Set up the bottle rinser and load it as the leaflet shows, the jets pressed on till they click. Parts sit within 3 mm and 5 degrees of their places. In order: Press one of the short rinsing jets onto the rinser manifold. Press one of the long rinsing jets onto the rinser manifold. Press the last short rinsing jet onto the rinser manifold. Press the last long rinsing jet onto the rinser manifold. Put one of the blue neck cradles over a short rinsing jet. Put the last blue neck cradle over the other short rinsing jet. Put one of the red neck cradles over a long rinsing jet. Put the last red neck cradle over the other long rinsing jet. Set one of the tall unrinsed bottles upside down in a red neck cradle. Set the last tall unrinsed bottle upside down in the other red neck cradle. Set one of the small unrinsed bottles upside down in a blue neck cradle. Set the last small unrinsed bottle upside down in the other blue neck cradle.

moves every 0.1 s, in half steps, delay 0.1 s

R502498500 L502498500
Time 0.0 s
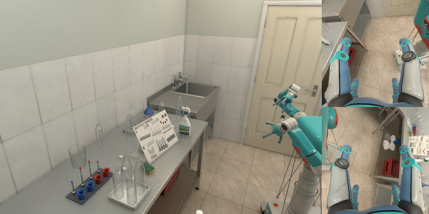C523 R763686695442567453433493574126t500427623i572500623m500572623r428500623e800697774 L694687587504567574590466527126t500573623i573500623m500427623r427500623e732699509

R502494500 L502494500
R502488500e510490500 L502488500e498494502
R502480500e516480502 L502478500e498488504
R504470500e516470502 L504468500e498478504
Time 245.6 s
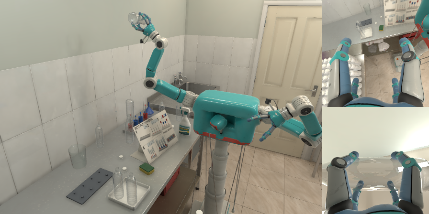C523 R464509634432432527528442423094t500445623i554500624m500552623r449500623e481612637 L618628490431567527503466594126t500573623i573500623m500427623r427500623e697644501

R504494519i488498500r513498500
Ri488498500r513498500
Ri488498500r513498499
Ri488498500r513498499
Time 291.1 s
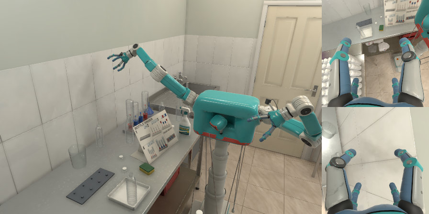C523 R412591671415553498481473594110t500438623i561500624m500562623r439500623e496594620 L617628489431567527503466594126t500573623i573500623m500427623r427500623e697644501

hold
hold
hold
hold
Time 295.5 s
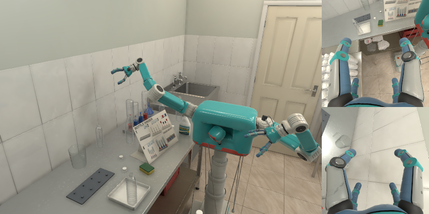C523 R418611649415543470453464581110t500438623i561500624m500562623r439500623e492625610 L618649489431567527503466594126t500573623i573500623m500427623r427500623e697666501

R534534403501466513500e565472437
R533538405501468512500e556488444
R531540406501468512500e550492452
R528544407501468512500e545498457
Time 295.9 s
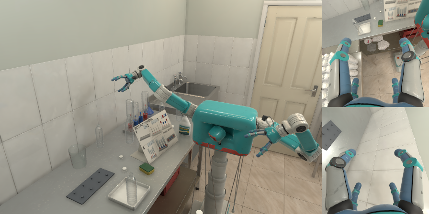C523 R425620624422536448437457564110t500438623i561500624m500562623r439500623e504622596 L618649489431567527503466594126t500573623i573500623m500427623r427500623e697666501

R530546408499468513500e547494464
R530548408499470513500e540502465
R528550412498470510500e537502471
R526556411498470510500e533504475
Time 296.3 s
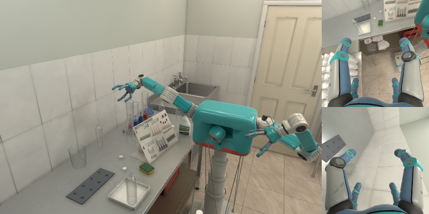C523 R431630604433529431428451549110t500438623i561500624m500562623r439500623e514621587 L618649489431567527503466594126t500573623i573500623m500427623r427500623e697666501

R526556411497472512500e526514472
R527556414498474510500e516528468
R526562415498472510500e512536468
R524566417496472509500
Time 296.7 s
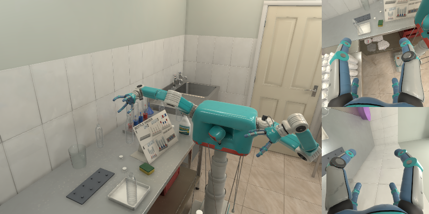C523 R436643584447523418423446534110t500438623i561500624m500562623r439500623e519624581 L618649489431567527503466594126t500573623i573500623m500427623r427500623e697666501

R523564418496474509500
R525566419496476509500
R525570419494476508500
R523572423494476508500e499546478
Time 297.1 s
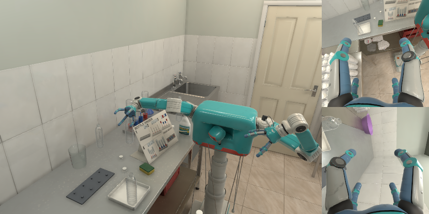C523 R441658565462518409422441521110t500438623i561500624m500562623r439500623e521634574 L618649489431567527503466594126t500573623i573500623m500427623r427500623e697666501

R522576425494476508500e496550481
R521576428495476507500e495554482
R520580430495478507500
R519584432495478507500
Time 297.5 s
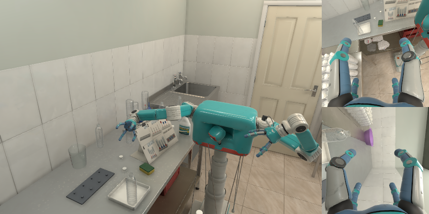C523 R446675549478512403423437509110t500438623i561500624m500562623r439500623e521644570 L618649489431567527503466594126t500573623i573500623m500427623r427500623e697666501

R520588435495480507500
R518590440493482506500
R517592442494482504500
R515594446496482505500
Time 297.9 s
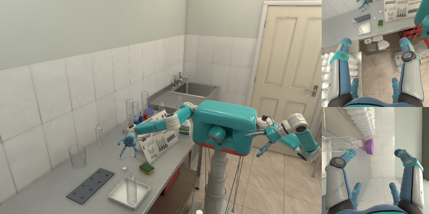C523 R449692536491508401425434501110t500438623i561500624m500562623r439500623e519659567 L618649489431567527503466594126t500573623i573500623m500427623r427500623e697666501

R513596451496484505500e489596506
R512600457494484504500e494614513
R513602462497486503500e495620522
R509600469497488503500e492612534
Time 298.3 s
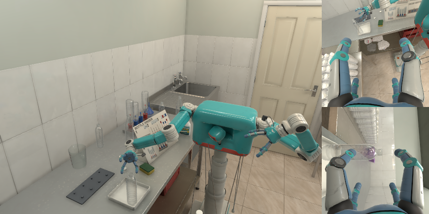C523 R452713524504505400428431494110t500438623i561500624m500562623r439500623e516680569 L618649489431567527503466594126t500573623i573500623m500427623r427500623e697666501

R509598475497490503500
R505578483497494501500
R502552490497496501500
R502526496
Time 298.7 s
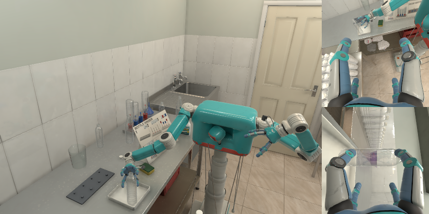C523 R454735518512503401430430490110t500438623i561500624m500562623r439500623e513699576 L617649489431567527503466594126t500573623i573500623m500427623r427500623e697666501

hold
hold
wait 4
R501494503
hold
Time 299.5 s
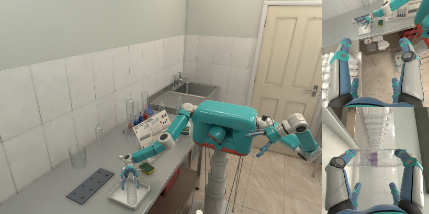C523 R454737518512503401430429489110t500438623i561500624m500562623r439500623e511702579 L618649489431567527503466594126t500573623i573500623m500427623r427500623e697666501

hold
hold
R507498484
R516498463
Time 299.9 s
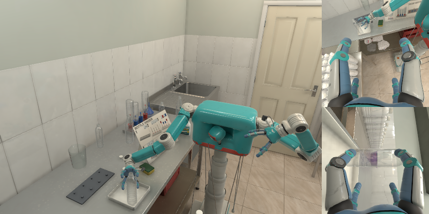C523 R454737518512503401430429489110t500438623i561500624m500562623r439500623e512702578 L618649489431567527503466594126t500573623i573500623m500427623r427500623e697666501

R519496447
R517496442
R512498448500498500500
R507498459
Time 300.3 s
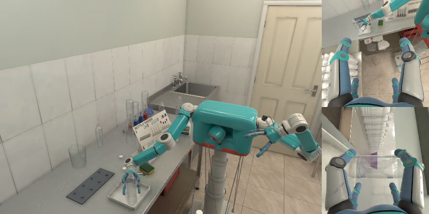C523 R457737506513502401430429489110t500438623i561500624m500562623r439500623e512702578 L618649489431567527503466594126t500573623i573500623m500427623r427500623e697666501

R505496478500500500500
hold
R502496501
hold
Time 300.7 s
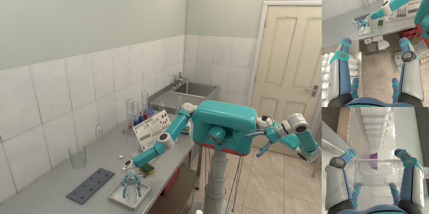C523 R458737502513503401430429489110t500438623i561500624m500562623r439500623e511702579 L618649489431567527503466594126t500573623i573500623m500427623r427500623e697666501

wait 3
Rt500506500i496500500m500496500r505500500
hold
Rm500496500r505500500
Rt500502500i496500500m500495500r505500500
Ri496500500r505500500
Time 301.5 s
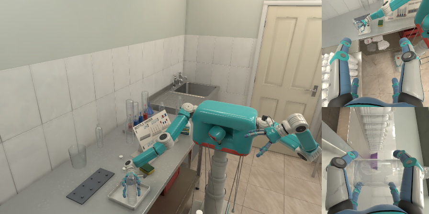C523 R458737502513503401430429489099t500444623i557500624m500557623r444500623e510702579 L618649489431567527503466594126t500573623i573500623m500427623r427500623e697666501

Rt500502500i496500500m500495500r506500500
Rt500503500i496500500m500495500r506500500
Rt500503500i496500500m500495500r505500500
Rt500503500i496500500m500495500r505500500
Rt500503500i496500500m500495500r505500500
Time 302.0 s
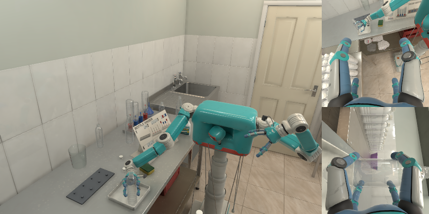C523 R458737502513503401430429489090t500447623i552500623m500550623r451500623e510702579 L618649489431567527503466594126t500573623i573500623m500427623r427500623e697666501

Rt500499500i496500500m500495500r501500500
Rt500501500i498500500m500498500r503500500
Rt500506500i492500500m500493500r509500500
Rt500510500i486500499m500487499r514500499
R501490503t500510500i485500499m500485498r515500498
R499478502
R500460500m500487499
R502440501r513500499
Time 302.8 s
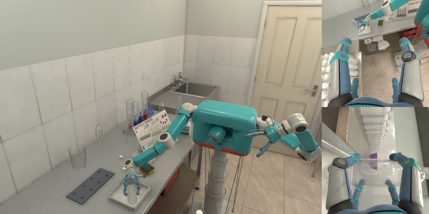C523 R457736502513503401430429489082t500450623i549500623m500546623r455500623e511701578 L617649489431567527503466594126t500573623i573500623m500427623r427500623e697666501

R502420501r512500499e527448464
R502400501e525436463
R501390503e525434467
R501386503e523436473
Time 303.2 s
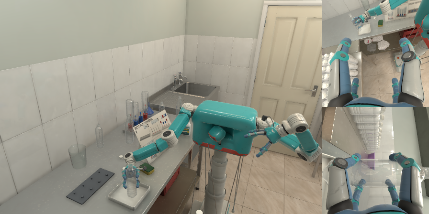C523 R457720501513502401430429489081t500450623i548500623m500545623r456500623e516691571 L618649489431567527503466594126t500573623i573500623m500427623r427500623e697666501

R501384503e519436478
R499384502e518436484
R501396503e514444489
R501412503e510454493
